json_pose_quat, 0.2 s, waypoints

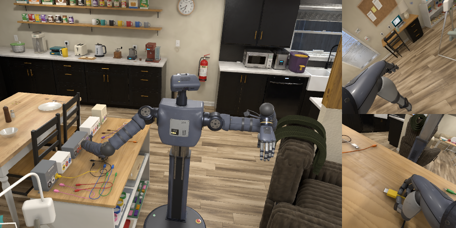R -28 -590 6, -34 -8 -94, -23 97 1, 0, tips 18 36 106, 19 54 108, 7 43 68, -10 40 61, -21 39 55. L 410 451 473, 0 0 -100, -100 0 0, 96, tips 15 12 123, 21 -106 124, 4 -106 125, -13 -107 122, -28 -104 102. Base. Camera 1615 120 1198, -90 -11 -42, -13 99 4
{"right": {"position": [-0.028, -0.590, 0.006], "rotation": [0.178, 0.114, -0.977, 0.018], "gripper": 0.000, "thumb": [0.018, 0.036, 0.106], "index": [0.019, 0.054, 0.108], "middle": [0.007, 0.043, 0.068], "ring": [-0.010, 0.040, 0.061], "little": [-0.021, 0.039, 0.055]}, "left": {"position": [0.410, 0.451, 0.473], "rotation": [0.000, -0.707, 0.707, 0.000], "gripper": 0.096, "thumb": [0.015, 0.012, 0.123], "index": [0.021, -0.106, 0.124], "middle": [0.004, -0.106, 0.125], "ring": [-0.013, -0.107, 0.122], "little": [-0.028, -0.104, 0.102]}, "base": [0.000, 0.000, 0.000]}

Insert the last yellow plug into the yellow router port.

{"right": {"position": [-0.028, -0.590, 0.020], "rotation": [0.179, 0.115, -0.977, 0.018], "thumb": [0.018, 0.038, 0.105], "index": [0.019, 0.052, 0.107], "middle": [0.007, 0.044, 0.068], "ring": [-0.010, 0.041, 0.060], "little": [-0.021, 0.040, 0.054]}, "left": {"position": [0.410, 0.452, 0.472]}}
